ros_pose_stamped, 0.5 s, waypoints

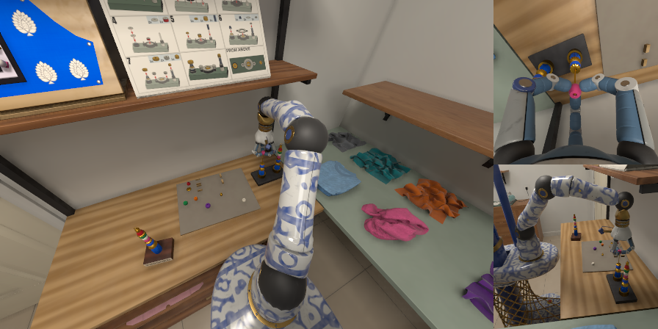R 547 -236 961, 0 0 -100, 78 62 0, 14, tips 0 -16 132, 13 7 132, -13 7 132. Base. Camera 14 115 1501, 65 -32 -69, -44 -90 0
pose: {position: {x: 0.5465, y: -0.2363, z: 0.9611}, orientation: {x: -0.436, y: -0.900, z: 0.000, w: 0.000}}
gripper: {position: 0.0144}
thumb: {thumb_x: 0.0000, thumb_y: -0.0157, thumb_z: 0.1317}
index: {index_x: 0.0130, index_y: 0.0072, index_z: 0.1315}
middle: {middle_x: -0.0133, middle_y: 0.0069, middle_z: 0.1315}
base: {forward: 0.0000, left: 0.0000, turn_left: 0.000}

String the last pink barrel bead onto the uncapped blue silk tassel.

pose: {position: {x: 0.5458, y: -0.2362, z: 0.9075}, orientation: {x: -0.436, y: -0.900, z: 0.000, w: 0.000}}
gripper: {position: 0.0111}
thumb: {thumb_x: 0.0000, thumb_y: -0.0147, thumb_z: 0.1317}
index: {index_x: 0.0121, index_y: 0.0061, index_z: 0.1316}
middle: {middle_x: -0.0123, middle_y: 0.0070, middle_z: 0.1316}
base: {forward: 0.0001, left: -0.0001, turn_left: 0.000}
